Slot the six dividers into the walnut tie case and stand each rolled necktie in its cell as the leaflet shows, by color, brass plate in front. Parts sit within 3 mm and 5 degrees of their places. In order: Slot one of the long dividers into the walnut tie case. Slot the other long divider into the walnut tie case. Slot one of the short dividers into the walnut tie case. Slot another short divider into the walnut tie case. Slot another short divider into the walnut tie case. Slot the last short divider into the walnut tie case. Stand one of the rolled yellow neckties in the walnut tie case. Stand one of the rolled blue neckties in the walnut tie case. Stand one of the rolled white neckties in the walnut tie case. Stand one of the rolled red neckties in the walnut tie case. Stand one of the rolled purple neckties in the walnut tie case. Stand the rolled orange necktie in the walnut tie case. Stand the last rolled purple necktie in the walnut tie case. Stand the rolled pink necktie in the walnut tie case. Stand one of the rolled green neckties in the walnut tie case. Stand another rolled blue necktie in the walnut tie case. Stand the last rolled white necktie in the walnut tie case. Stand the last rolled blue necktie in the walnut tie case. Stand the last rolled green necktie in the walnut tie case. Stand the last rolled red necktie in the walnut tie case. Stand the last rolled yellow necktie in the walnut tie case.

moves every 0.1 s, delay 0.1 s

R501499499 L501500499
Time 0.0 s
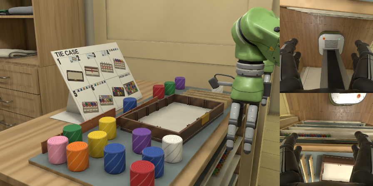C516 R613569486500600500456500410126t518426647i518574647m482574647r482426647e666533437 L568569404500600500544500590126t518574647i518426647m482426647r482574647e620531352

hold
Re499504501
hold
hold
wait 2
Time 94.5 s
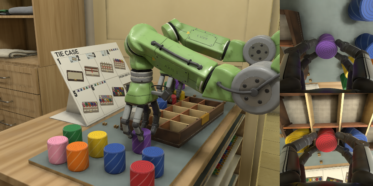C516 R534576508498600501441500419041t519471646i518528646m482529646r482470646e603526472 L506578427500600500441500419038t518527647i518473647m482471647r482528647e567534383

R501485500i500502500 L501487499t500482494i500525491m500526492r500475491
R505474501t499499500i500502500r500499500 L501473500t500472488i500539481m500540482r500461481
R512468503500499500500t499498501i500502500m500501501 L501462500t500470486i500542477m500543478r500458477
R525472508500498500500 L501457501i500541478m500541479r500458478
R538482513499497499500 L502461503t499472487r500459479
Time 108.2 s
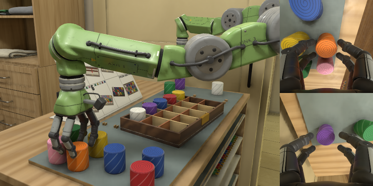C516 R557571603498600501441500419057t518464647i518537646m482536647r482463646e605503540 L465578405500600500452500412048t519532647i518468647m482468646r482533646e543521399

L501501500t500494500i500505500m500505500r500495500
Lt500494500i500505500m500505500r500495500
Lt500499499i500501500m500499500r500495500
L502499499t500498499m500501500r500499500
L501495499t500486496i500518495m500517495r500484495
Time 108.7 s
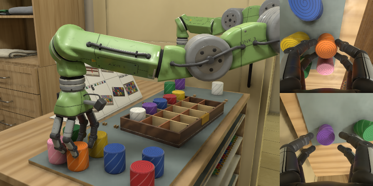C516 R557571603498600501441500419057t518464647i518537646m482536647r482464646e605503540 L465578405500600500452500412039t519527647i518471647m482471647r482527647e543521399

L501487499t500476491i500533487m500533487r500470488
L501472499t499477491i500533487m500533487r500470488
L502461499
L502457500t499477490i500533486m500532486r500470487
L504461503t499474489i500537484m500536484r500466485
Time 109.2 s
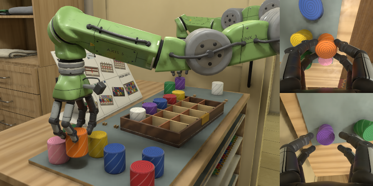C516 R557571603498600501441500419057t518464647i518537646m482536647r482464646e605503540 L466566404499600500452499412034t519524646i518474646m482474646r482524646e543518399

L510473510t499471487i500540480m500540481r500462482
L519485519500501499500t499470486i500542478m500541479r500461480
L529494529500502499500
L535497537m500541479
L540499541500502500500
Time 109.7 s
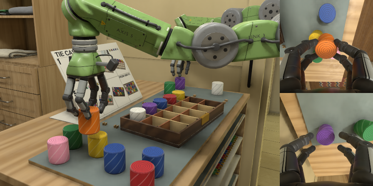C516 R557571602498600501441500419057t518464647i518537646m482536647r482463646e605503540 L474557414499600500451499413033t519523646i518474646m482474646r482524646e547514402

Re499499501 L541499542500502499500e528503514
Re499500501 L541500542500502499500e527498513
L540500542501502499500
L540501542501502499500
L540500542500502499500
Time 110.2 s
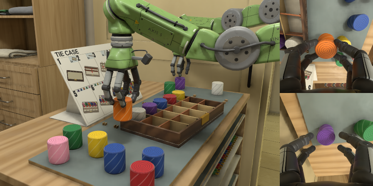C516 R557571603498600501441500419057t518464647i518537646m482536647r482464646e605503540 L494557436499600500448499415033t519523646i518474646m482474646r482524646e563517409

L539499542500503499500
L540499541
L540499541501502499500
L540500541501502499500
L540500541501502499500
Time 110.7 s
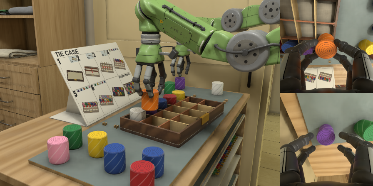C516 R557571603498600501441500419057t518464647i518537646m482536647r482464646e605503540 L515557459499600500445499417033t519523646i518474646m482474646r482524646e573519415

L540499541501502500500
L538499540501502500500
L536500537501502499500
L529506529
L520511520501501499500
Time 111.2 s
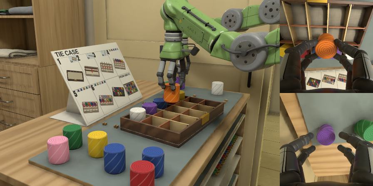C516 R557571603498600501441500419057t518464647i518537646m482536647r482463646e605503540 L534557480500600500442500419033t519523646i518474646m482474646r482524646e579521422

L510516509
L504516502
L501511498t499473488i501539481m501538482r501464483
Lt499479492i501531488m501530488r501472489
Li501531488m501530488r501472489
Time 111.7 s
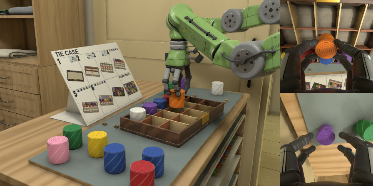C516 R557571603498600501441500419057t518464647i518537646m482536647r482464646e605503540 L538564484500600500441501419033t519523646i518474646m482474646r482524646e580526424

L501499499m501530488r501472489
Li501531487m501530488r501472488
R501502499 L500503498
R502507499 L500507497
R502513498 L500515498e501505498
